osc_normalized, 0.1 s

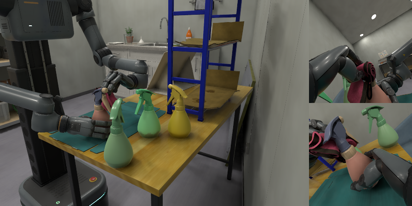R 506 -32 45, 6 94 -34, 100 -6 2, 75, tips 18 0 123, 27 89 125, 6 94 125, -17 91 121. L 503 -20 178, 1 -90 -44, -22 43 -88, 6, tips 13 -27 123, 24 -49 124, 6 -51 126, -12 -45 119. Base. Camera 1148 -535 413, -58 75 -34, 79 61 -1

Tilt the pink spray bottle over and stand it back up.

[0.000, 0.000, 0.000, 0.000, 0.000, 0.000, -0.24, 0.000, 0.000, 0.000, 0.000, 0.000, 0.000, 0.000, 0.000, 0.000, 0.000, 0.000, 0.000, 0.000, 0.000, 0.000, 0.000, 0.000, 0.000, 1.00, 0.000, 0.000, 0.000, 0.000, 0.000, 0.000, 0.000, 0.000, 0.000, 0.000, 0.000, 0.000, 0.000, 0.000, 0.000]
